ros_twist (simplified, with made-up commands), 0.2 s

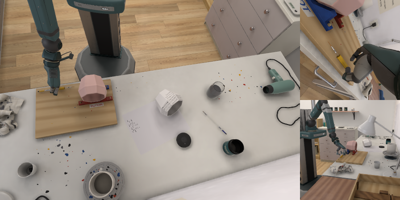R 577 -106 37, 10 -36 -93, 96 27 0, 14, tips 17 27 106, 17 68 107, 6 44 75. Base. Camera 959 308 891, -40 9 -91, -5 99 12

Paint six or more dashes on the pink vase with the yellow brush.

twist: {linear: {x: -0.001, y: -0.003, z: -0.062}, angular: {x: 0.00, y: 0.00, z: 0.00}}
gripper: {position: 0.014}
thumb: {thumb_x: 0.000, thumb_y: 0.000, thumb_z: 0.000}
index: {index_x: 0.000, index_y: 0.000, index_z: 0.000}
middle: {middle_x: 0.000, middle_y: 0.000, middle_z: 0.000}
cmd_vel: {linear: {x: 0.000, y: 0.000}, angular: {z: 0.00}}
